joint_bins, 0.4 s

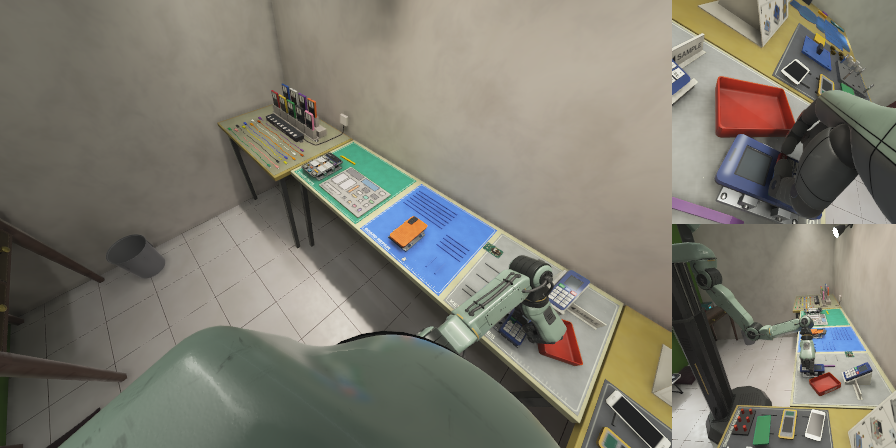R joints 17 28 79 -37 -100 81, 618 -294 41, 7 -2 -100, -27 -96 0, 2, tips 23 41 128, 25 70 130, 8 54 76, -13 51 67. Torso joints 614. Base. Head 40 52. Camera 88 49 805, 47 40 -78, 64 -76 0

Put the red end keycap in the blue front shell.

128 128 127 128 129 129 0 128 128 128 128 128 128 128 128 128 128 128 128 128 128 128 128 128 128
